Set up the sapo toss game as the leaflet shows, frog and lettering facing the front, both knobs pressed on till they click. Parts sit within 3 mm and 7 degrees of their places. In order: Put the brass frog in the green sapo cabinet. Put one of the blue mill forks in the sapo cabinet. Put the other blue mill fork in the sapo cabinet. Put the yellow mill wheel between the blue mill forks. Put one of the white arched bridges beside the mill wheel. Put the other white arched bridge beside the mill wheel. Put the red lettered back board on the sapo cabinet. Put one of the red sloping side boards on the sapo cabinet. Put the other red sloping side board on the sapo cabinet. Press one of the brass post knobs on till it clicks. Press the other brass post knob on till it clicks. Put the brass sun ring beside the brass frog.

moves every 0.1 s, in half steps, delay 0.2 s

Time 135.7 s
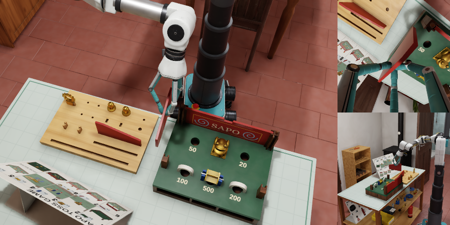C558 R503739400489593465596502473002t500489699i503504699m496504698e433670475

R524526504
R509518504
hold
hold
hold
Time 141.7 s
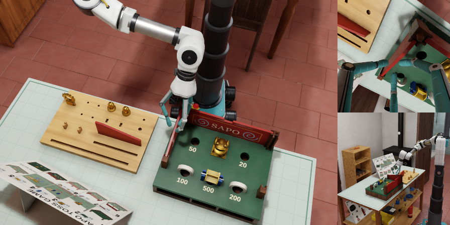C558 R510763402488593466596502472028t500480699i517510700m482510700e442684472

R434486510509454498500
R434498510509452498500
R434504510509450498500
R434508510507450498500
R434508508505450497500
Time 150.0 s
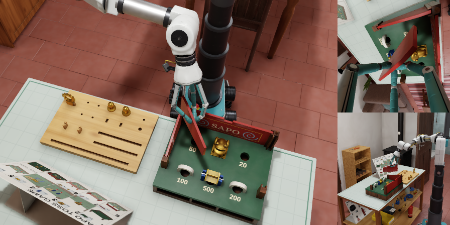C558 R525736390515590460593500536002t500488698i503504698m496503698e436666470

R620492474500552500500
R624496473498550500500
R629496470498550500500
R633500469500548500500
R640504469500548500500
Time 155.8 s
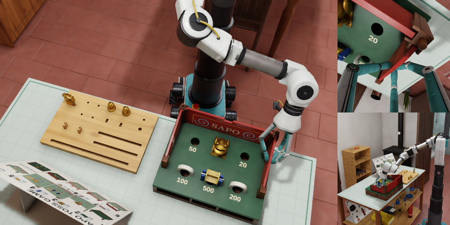C558 R592772373487591460595501469002t500488698i503504698m496503698e522689445

Rt500517494i480487490m520488490
Rt500506498i493496497m507496497
Rt500499500i501500500m499500500
Rt500499500i501500500m499500500
Rt500499500i501500500m499500500
Rt500498500i502501500m499501500
Rt500494500i507503500m494503500
Rt500492500i512505500m489505500
Rt500496500i509504500m491504500
Rt500500501
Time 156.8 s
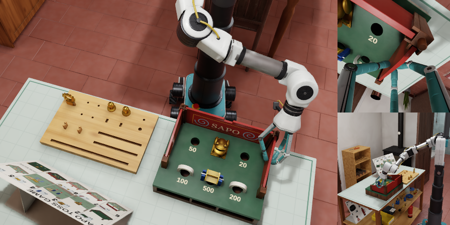C558 R592772373487591460595501470012t500483699i508506699m492506699e522689445

Rt500502501m499500501
hold
Rt500501500
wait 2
R503480505
R504460509t500497500i502501501m498501500
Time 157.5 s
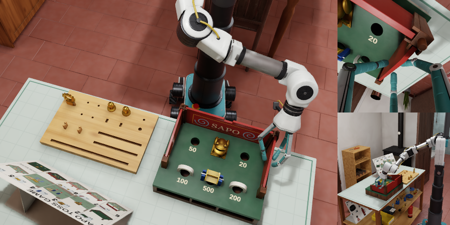C558 R592772373487591460595501470026t500481700i517510699m483510700e522689445

R500438515t500494500i505503501m495503500e479472484
R489426520i505502500e463468483
R463420526498502500500e433468481
R432422535497502497500
R401434541493504496500
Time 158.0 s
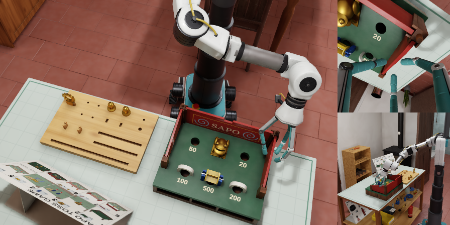C558 R592763375487590459595500470037t500475700i521512700m479512700e519685443

R381448547491506496500
R369464548491506496500
R364476549491506494500e350500531
R362484550491506494500e350500541
R362490550491506494500e353500552
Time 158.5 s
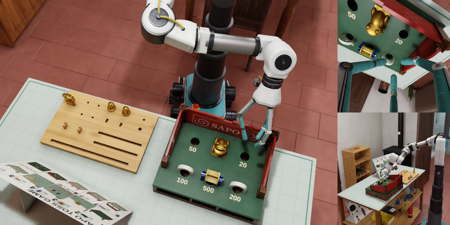C558 R571751382489588455594495467038t500475700i522512699m478513700e495683442

R364496551491508494500e357498561
R364498549491508494500
R364502549489506495500
R362506548489506495500
R362510548489506493500
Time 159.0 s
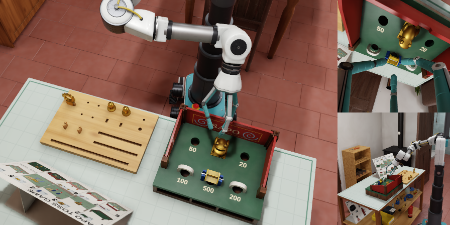C558 R542750391491586449592488464038t500475700i522512699m478513700e465683453

R362512548491506494500
R364516549491506494500e381476621
R365518547491506494500
R365520547489506493500
R365524547489506493500
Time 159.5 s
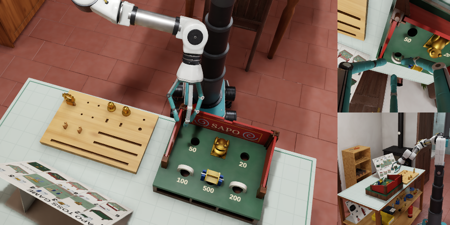C558 R514753400493582444590481461038t500475700i522512699m478513700e439682474

R365530547489506493500
R367534545489504493500
R369540546489504493500
R371546544489504493500
R378558542491504494500
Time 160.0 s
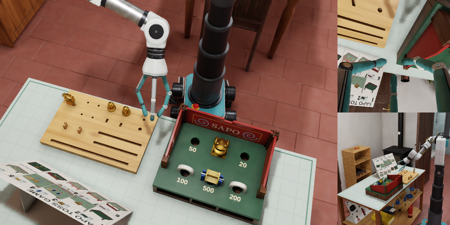C558 R487758408495579438587473459038t500475700i522512699m478513700e421676500

R389564538493504494500
R412560532495502495500
R436550523
R463532516
R484514508498500500500
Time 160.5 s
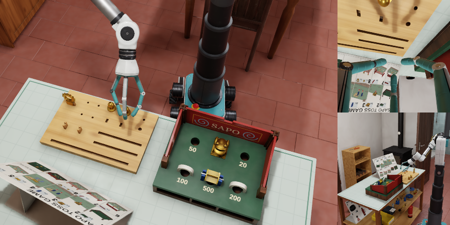C558 R464770415496575434585468458038t500475700i522512699m478513700e415668519

hold
hold
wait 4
R504496499
hold
hold
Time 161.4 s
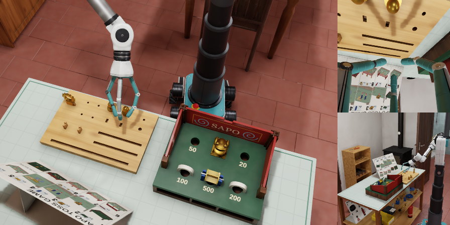C558 R461773417497575434585467458038t500475700i522512699m478513700e415668521

hold
hold
B496499500
B483498500
B467498500
B455498500
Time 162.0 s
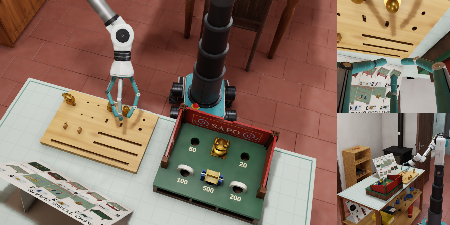C558 R461773417497575434585467458038t500475700i522512699m478513700e415668521

B452498500
B456498500
B467498500
B484499500
hold
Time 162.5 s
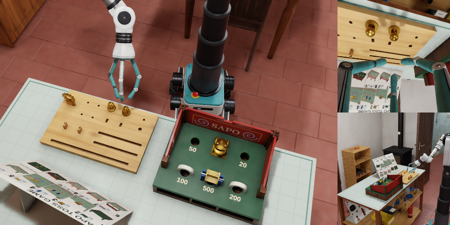C558 R461773439497575433585467458038t500475700i522512699m478513700e415668543

hold
hold
hold
hold
hold
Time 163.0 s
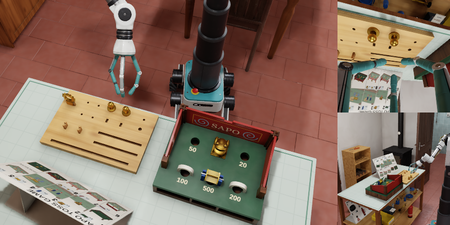C558 R461773442497575434585467458038t500475700i522512699m478513700e415668547

R502514500
R503534503
R505560505
R503576505
R505574505
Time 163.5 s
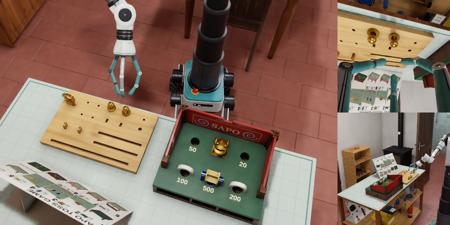C558 R461775442497575434585467458038t500475700i522512699m478513700e415669546

R503562505498502501500
R503538505
R503518503
R501504502500500500500
hold
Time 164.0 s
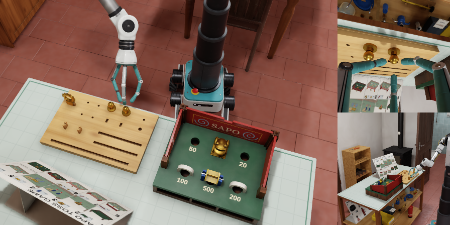C558 R462788443496574433584467458038t500475700i522512699m478513700e418677543

hold
hold
R502508490
R502520482t500503500i498499500m503498500
R502528476t500509500i493496500m505497500
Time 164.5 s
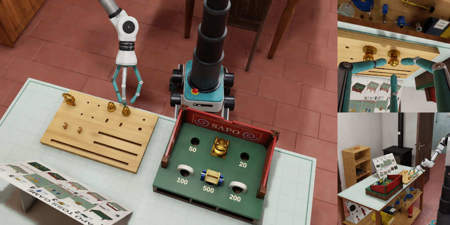C558 R462789443496574433584467458038t500475700i522512699m478513700e418678543

R502530476t500506500i491495500m505497500
R502522482t500506500i496498500m505497500
Rt500501500m501499500
Rt500512496i488493495m513493495
Rt500522491i474485488m526485488
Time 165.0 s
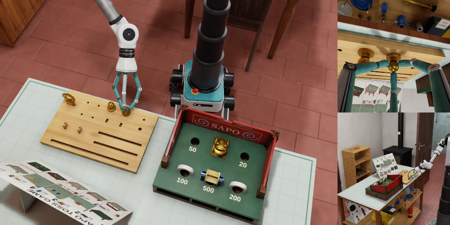C558 R462795438496574433584466458023t500482700i515509700m484509700e420682540

Rt500527489i467481484m533481484
Rt500527489i465480482m534480482
Ri465479482m535479482
hold
hold
hold
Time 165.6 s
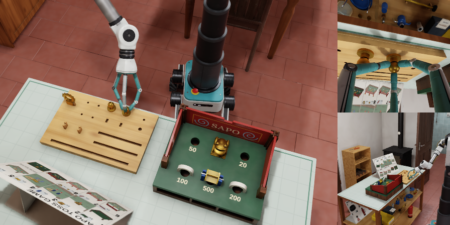C558 R462795438496574433584467458019t500485698i514508698m486509699e421683539

hold
R503496503
hold
hold
Ri464480481
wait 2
R503484503
R503472503m536480481
R502460500
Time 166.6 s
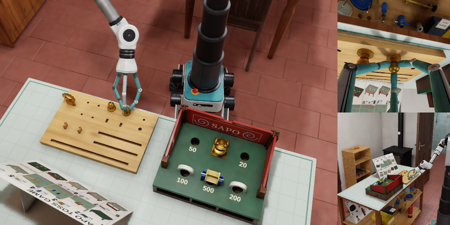C558 R462795438496574433584467458019t500485698i514508698m486509699e421683539

R501456502
R501464502
Rt500527489i463480481m537479481
Rt500531487i458477477m541476477
Rt500534485i454475473m545474473
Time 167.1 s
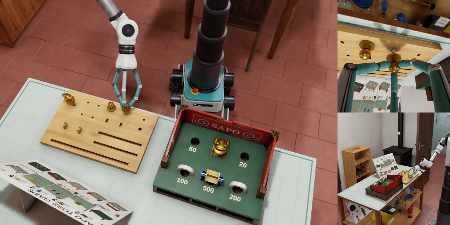C558 R462789438496574433584466458019t500486698i514508698m486509699e419679541

R502496500t500537482i451473469m549472469
hold
R504486501t500536483
R508466500
R517436496e489466503
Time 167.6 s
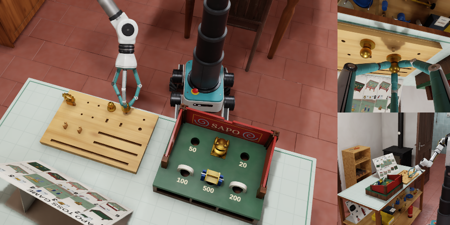C558 R462788438496574433584467458018t500487697i514509698m486510699e419679541

R529406493
R547388487
R566382482
R586390476498500500500t500535484i450473469
R602400472
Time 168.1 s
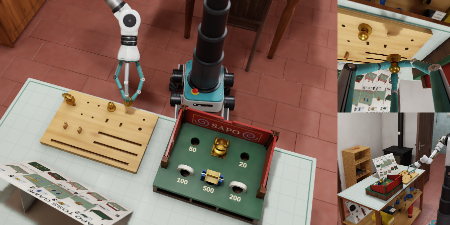C558 R466773436496574433584466458018t500487697i514509698m486510699e417673541

R613412468498500500500e517516440
R624422465e528528422
R629434462498500500500e539536409
R633444461e549542401
R636452460498500500500e561546396
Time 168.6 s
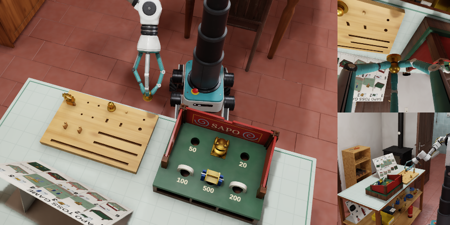C558 R487755430497574432584465459018t500487697i513509698m486510699e420675532

R638458460498500500500e570544392
R640464461e580542392
R642470459498500500500e591540393
R642474459e600538397
R644478460498500500500i449473468m550472468e605534402
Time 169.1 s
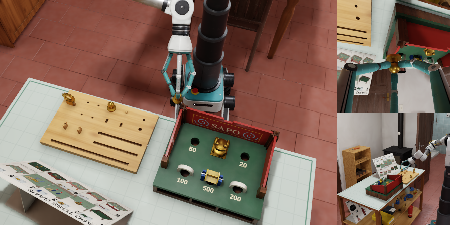C558 R514747421497573432584465459018t500487697i513509698m486510699e433684510

R642482459e611530410
R642486459496500499500e615526417
R642490459e620522425
R644494460e622518431
R644498460499500498500t500534485e627514439
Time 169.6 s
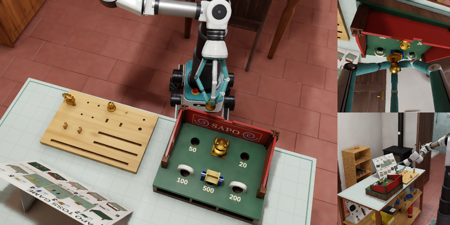C558 R542743413498572431584464459018t500487697i513509698m486510699e455691489

R644502460e628512447
R642504459e630510456
R642508459498500500500e633506463
R640514461496500499500e632506473
R637524462e630504481
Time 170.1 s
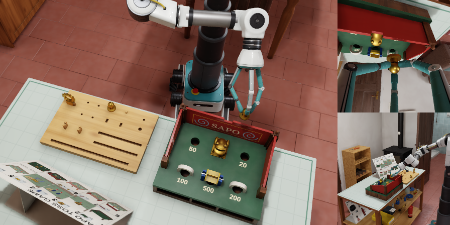C558 R571744404498572430583463459018t500487697i513509698m486510699e482694477

R622528466
R599530473
R568526482
R539526491499498498500
R517518498
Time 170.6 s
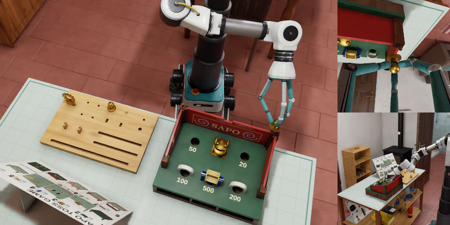C558 R595749396497571429583462459018t500487697i513509698m486510699e508695473

hold
R501504502
hold
hold
Rt500533486i448474468m551473468
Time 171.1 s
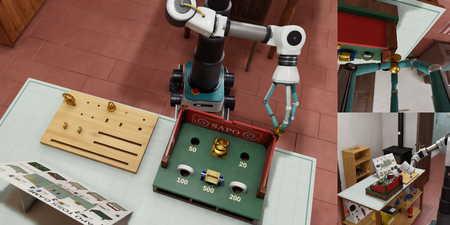C558 R599753395499570429583461460018t500487697i513509698m486510699e513697474

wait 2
R501500502
R499502504498500500500
R499504506
R499506506497500497500
R501510504
R501514504
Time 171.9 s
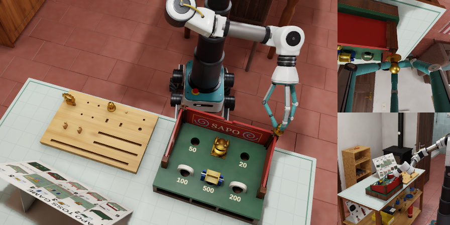C558 R598753396499570429583461460018t500487697i513509698m486510699e512697474

R503518503
R501520502
R501522502
R501522502
R503524503
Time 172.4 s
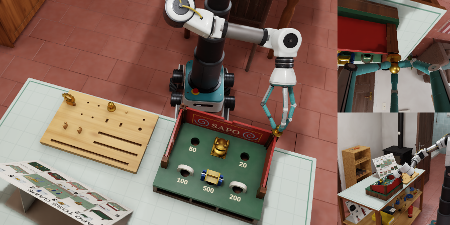C558 R598757396500569428582459461018t500487697i513509698m486510699e512699475

R501526502
R501528502
R502524500t500531487i450472467m552473468
R502514500t500535483i454469471m549469470e502496499
R502502500e499492496
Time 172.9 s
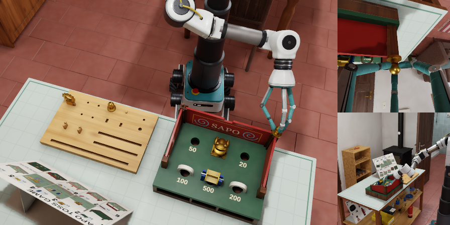C558 R598758396500568427582459461018t500488697i512511698m485511699e512701476

R502494500e498490493
R502486500
R502486500
hold
R501488502i453472470m548472471
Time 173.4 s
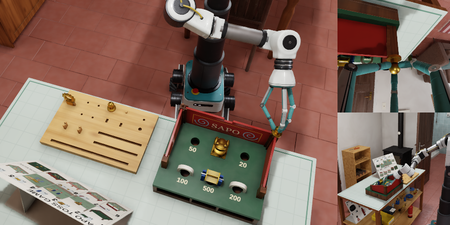C558 R598758396500569428583459461018t500488697i513510698m485510699e512699475

hold
hold
R501494502t500520493i474485489m525485489
R501498502t500501500i499500500m500500501
Rt500499500i501500500m499500500
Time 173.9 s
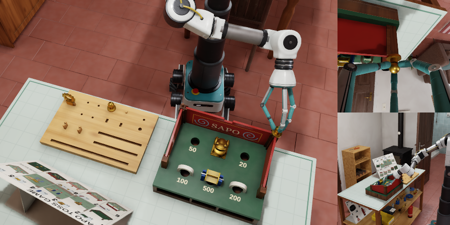C558 R598758396500570428582459461018t500487697i513509698m486509699e512699475

Rt500499500i501501500m499501500
Rt500499499i500501499m498501499
Rt500499499i500501499
Rt500490500i507504499m493504500
Rt500490502i509504501m493503501
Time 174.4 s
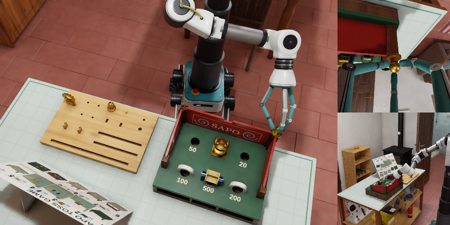C558 R598758396500569428582459461025t500483697i517511699m483511699e512699475

Ri507503501
Rt500497501i502501501
hold
hold
Ri500499500m499500500
R501500502
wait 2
R501484513
R499468522t500502500i497499500m502499500
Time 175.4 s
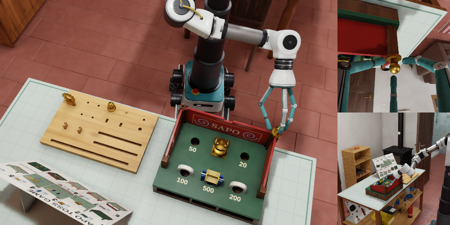C558 R598758396500569428583459461044t500472699i525514700m476514700e512699475

R485456533t500504499i493496498m507496498
R465454541500502500500t500517495i478488492m523487492
R433462547501504502500t500503500i496498499m504498499e428496501
R404472552t500495502i507504503m492505503e403498507
R384484553501506502500e387502517
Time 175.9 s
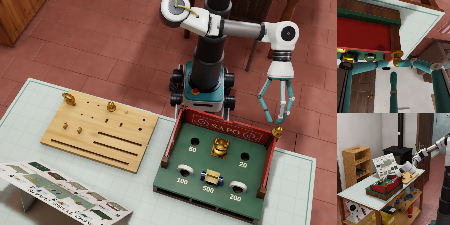C558 R595752401500569428582459461013t500484696i510506695m491505695e508699475

R375494553502506500500e382504526
R372502553504508501500e382504535
R372506553e383502541
R372510553503508503500e383502547
R372512553e384498553
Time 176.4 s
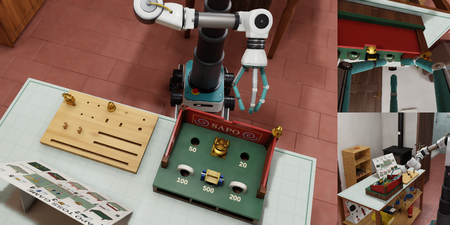C558 R571750411497570429581460457037t500475699i521512699m478513700e486699479

R372514551503508503500e387494558
R372516551501508502500e388488563
R372516549502508500500
R372518549502508500500
R371520548504508501500
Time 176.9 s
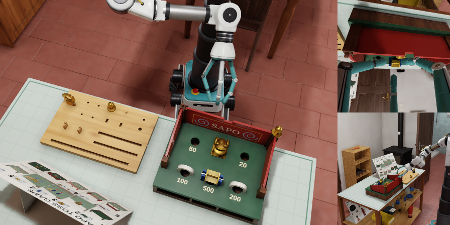C558 R544753421493572430579462453038t500475699i521512699m478513700e463699489

R371520548503508503500e397468584
R371522546e402460587
R371524546501506502500e405454592
R371526546501506502500e412452596
R371528546501508502500e418450597
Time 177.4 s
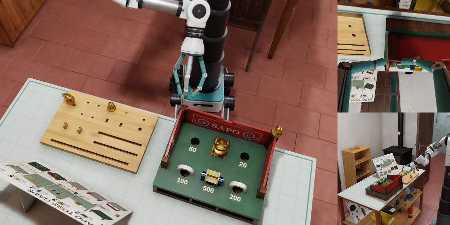C558 R517758430489573432577463448038t500475699i521512699m478513700e442694505

R373530545502508500500
R374532543502508500500
R374536543502506500500
R372538540501506502500
R373542538501506502500
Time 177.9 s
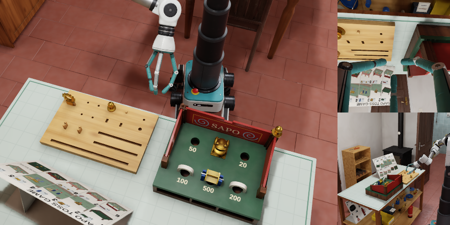C558 R491764439485574434575464444038t500475699i522512699m478513700e426685524

R373546537501506502500
R378552534502508500500e473450559
R381560530502506500500
R392570520501506502500
R406578514
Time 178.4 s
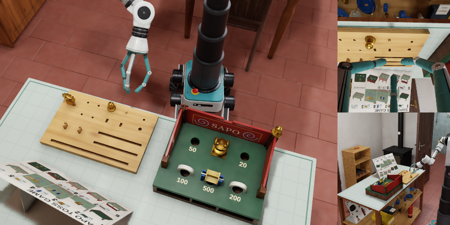C558 R465774446482574435572466440038t500475699i522512699m478513700e418675540

R428572507502504500500
R450558504
R473534501
R487516501
hold
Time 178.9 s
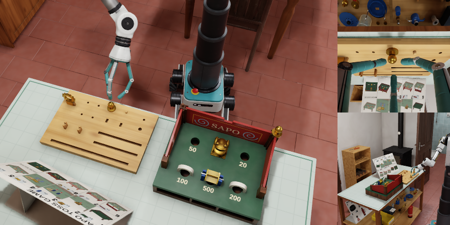C558 R448788448480575437571467438038t500475699i522512699m478513700e417674544

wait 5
R502496500
hold
hold
R502506490500500502500
R502518482t500502500i498499500m503498500
R502528476498500501500t500508500i493496500m508496500
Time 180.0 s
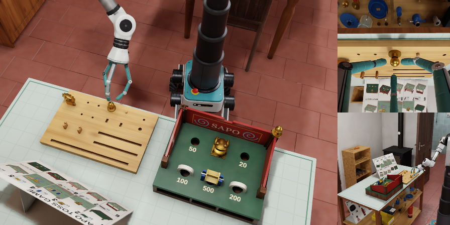C558 R447789448480575437571467438038t500475699i522512699m478513700e417675543

R498530477t500501500i498499500m502499500
R498520483t500511497i486492495m514492495
R500510492t500502500i498499500m502498500
Rt500498501i502501501m502499501
Rt500511497i485491495m515491495
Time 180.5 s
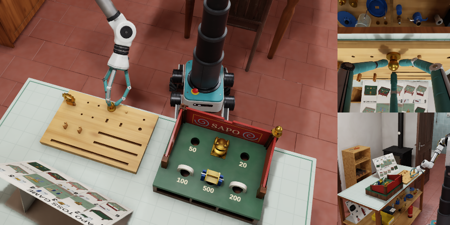C558 R447794444479574436571467438023t500481698i515509698m485509698e419679540

Rt500528489i465479482m534480482
Rt500536484i457475475m543475474
Rt500538482i454473471m546473470
hold
Rt500535484
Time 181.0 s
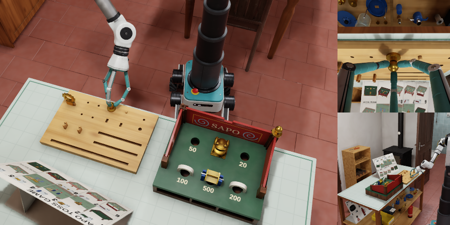C558 R446795443479574436571467438018t500484698i513508698m488508698e419679540

Ri455471471
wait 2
R502486500
R502472500
R502460500
R501454502
R501464502
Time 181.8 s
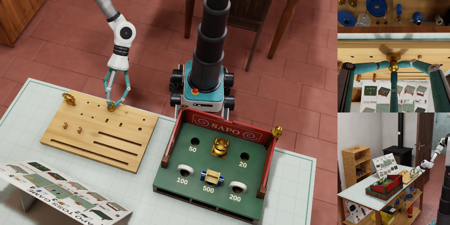C558 R446794443479574436571466438017t500484697i512509698m488508698e419679540

hold
hold
hold
hold
R509478498
